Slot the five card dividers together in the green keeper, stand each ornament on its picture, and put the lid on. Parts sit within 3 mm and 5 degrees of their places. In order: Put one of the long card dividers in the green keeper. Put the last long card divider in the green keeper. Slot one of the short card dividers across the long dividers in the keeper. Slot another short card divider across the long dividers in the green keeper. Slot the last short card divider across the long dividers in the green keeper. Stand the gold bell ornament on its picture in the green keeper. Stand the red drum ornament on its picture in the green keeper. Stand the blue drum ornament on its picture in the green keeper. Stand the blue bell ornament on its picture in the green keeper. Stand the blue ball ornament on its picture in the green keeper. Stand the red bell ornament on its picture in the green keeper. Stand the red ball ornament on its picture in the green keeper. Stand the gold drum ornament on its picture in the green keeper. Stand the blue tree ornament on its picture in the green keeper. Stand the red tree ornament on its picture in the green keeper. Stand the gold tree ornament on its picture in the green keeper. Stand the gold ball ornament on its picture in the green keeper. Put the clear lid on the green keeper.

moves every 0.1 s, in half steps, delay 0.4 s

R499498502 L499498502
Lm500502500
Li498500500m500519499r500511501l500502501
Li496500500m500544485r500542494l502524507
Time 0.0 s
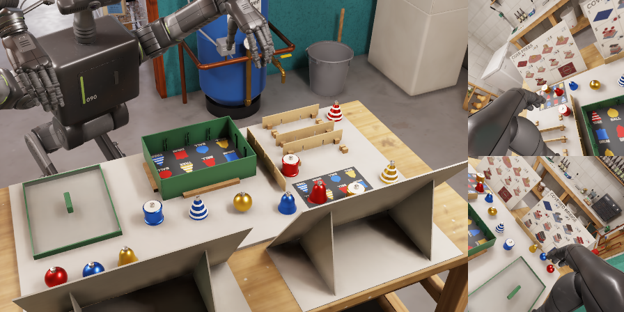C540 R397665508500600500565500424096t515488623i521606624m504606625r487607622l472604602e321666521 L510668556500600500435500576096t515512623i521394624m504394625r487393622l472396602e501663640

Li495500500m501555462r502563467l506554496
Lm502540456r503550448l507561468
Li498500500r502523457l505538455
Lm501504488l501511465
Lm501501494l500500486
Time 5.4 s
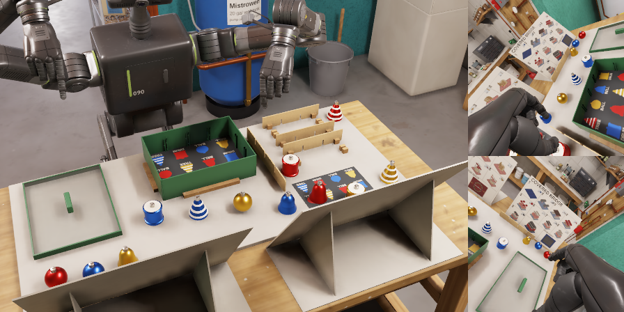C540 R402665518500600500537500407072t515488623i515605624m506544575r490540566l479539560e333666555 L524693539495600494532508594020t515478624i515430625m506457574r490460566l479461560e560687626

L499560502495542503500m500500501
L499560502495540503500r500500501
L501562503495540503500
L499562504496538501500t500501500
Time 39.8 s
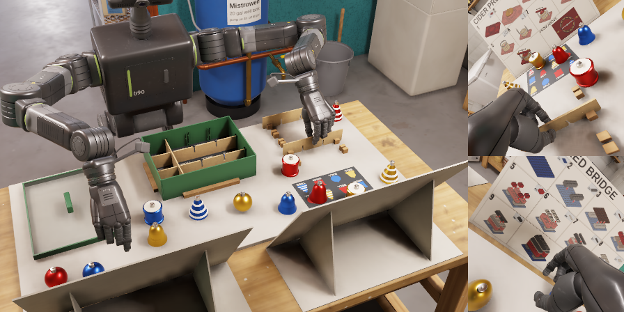C540 R442725451501600496537496407017t515525624i515569626m507543574r490541566l479539560e372685528 L559737557502600497453504588000t515463625i516445626m506456574r490460566l479461559e566701656

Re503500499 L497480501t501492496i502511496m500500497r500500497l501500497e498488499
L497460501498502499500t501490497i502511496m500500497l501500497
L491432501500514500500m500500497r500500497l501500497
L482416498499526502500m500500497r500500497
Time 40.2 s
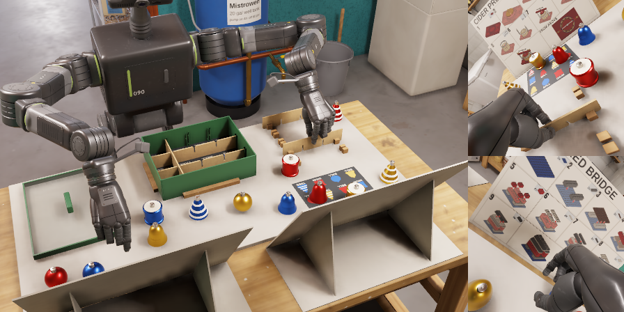C540 R442725451501600496537496407017t515525624i515569626m507543574r490541566l479539560e372685528 L559736557502600497453504588000t515461625i516447626m506456574r490460566l479461559e566701656

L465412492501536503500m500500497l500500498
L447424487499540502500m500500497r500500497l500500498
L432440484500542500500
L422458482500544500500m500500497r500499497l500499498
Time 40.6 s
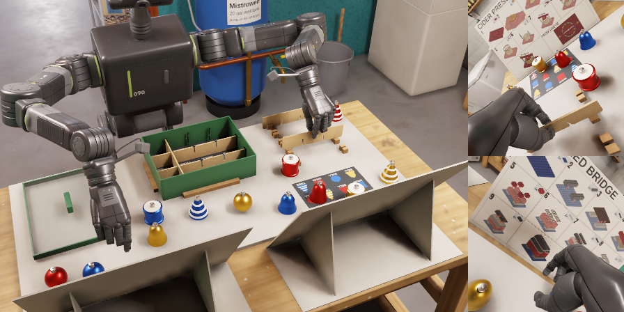C540 R442725451501600496537496407017t515525624i515569626m507543574r490541566l479539560e372685528 L558728557502600496458504591000t515461625i517448626m506456570r490460562l479461555e565698656

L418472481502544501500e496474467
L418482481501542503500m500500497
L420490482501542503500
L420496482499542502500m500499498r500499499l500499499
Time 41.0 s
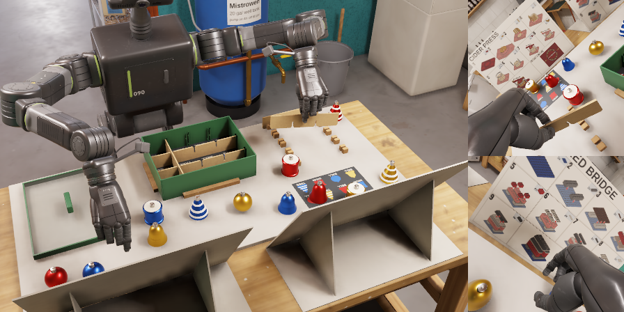C540 R442725451501600496537496407017t515525624i515569626m507543574r490541566l479539560e372685528 L548714554500600496484504599000t515461625i517448626m506456566r490460559l479461553e565693650

L420498482499542502500
L422498482499542502500
L421498484501542503500r499499499l500499500e490486453
L422498482501542503500
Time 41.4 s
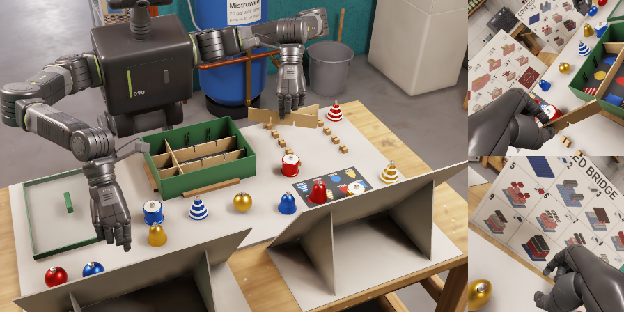C540 R442725451501600496537496407017t515525624i515569626m507543574r490541566l479539560e372685528 L534711551498600498510503599000t515461625i517448626m506456563r490459557l479460552e564690645

L420496482499542502500
L418498481499542502500
L415498482501542503500
L416498481501542503500
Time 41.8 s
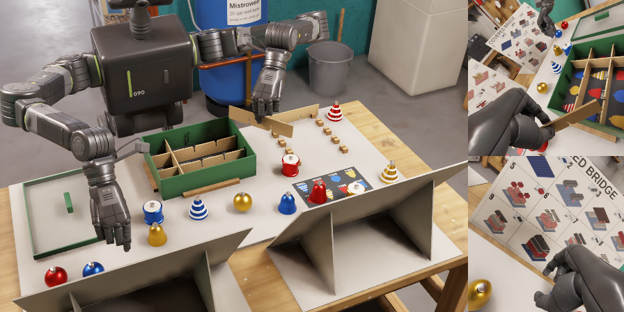C540 R442725451501600496537496407017t515525624i515569626m507543574r490541566l479539560e372685528 L516712546496600499541502591000t515461625i517448626m506455562r490458556l478458551e562687633

L412500479499542502500e470492427
L410500481499540502500e465492427
L410502481499538502500e461494426
L419506484501534503500
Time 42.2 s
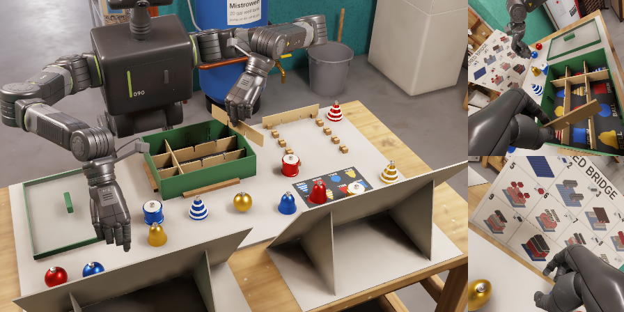C540 R442725451501600496537496407017t515525624i515569626m507543574r490541566l479539560e372685528 L500711543495600501566502575000t515461625i517448626m506455562r490458556l478458551e558686620

L443510487499524502500
L468512494500514500500
L487510500
hold
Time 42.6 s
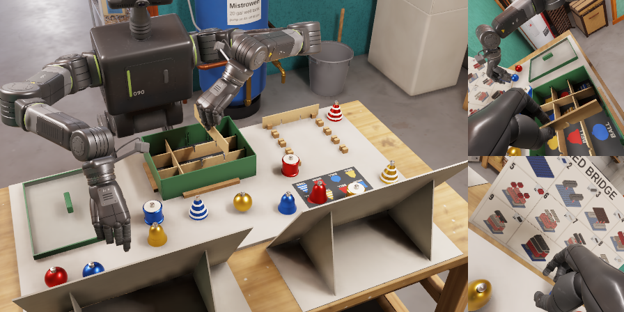C540 R441725451501600496537496407017t515525624i515569626m507543574r490541566l479539560e372685528 L485712539495600502582503557000t515461625i517448626m506455562r490458556l478458551e553685610

L501498503499500502500
hold
hold
L499498502
